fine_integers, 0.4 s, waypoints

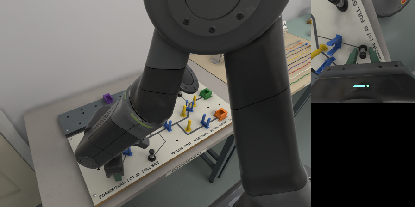R 401 238 20, 0 0 -100, -92 39 0, 35. Base. Camera 100 306 591, 60 -41 -69, -55 -83 2
40119,23766,1954,-17356,26154,-12,3535,0,0,0

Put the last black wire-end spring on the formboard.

40137,23786,4333,-17352,26149,-13,3535,7,-6,1
